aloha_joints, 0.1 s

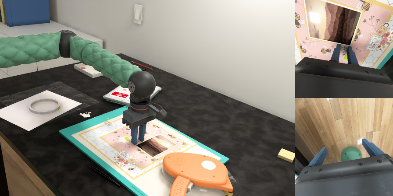R joints 97 25 -86 92 97 -96 67, 805 7 174, 0 0 -100, 0 -100 0, 110. L joints 103 101 -103 109 87 -90 6, 513 752 23, 0 0 -100, -4 -100 0, 22. Torso joints 461. Camera 1115 134 603, -61 66 -44, 71 70 8
[1.794, 1.760, -1.799, 1.896, 1.524, -1.573, 0.099, 0.20, 1.698, 0.441, -1.506, 1.604, 1.685, -1.681, 1.174, 1.00, 0.461]

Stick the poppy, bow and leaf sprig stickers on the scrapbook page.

[1.796, 1.762, -1.794, 1.897, 1.525, -1.578, 0.098, 0.20, 1.698, 0.441, -1.506, 1.604, 1.685, -1.681, 1.174, 1.00, 0.461]
